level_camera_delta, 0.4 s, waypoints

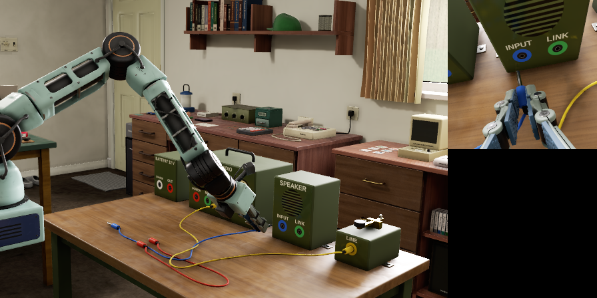R 103 472 1395, 50 66 56, 74 0 -67, 12. Base. Camera 541, 0 19 98, 100 -2 0

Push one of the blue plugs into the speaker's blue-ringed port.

R514507509500508500488 B500500500
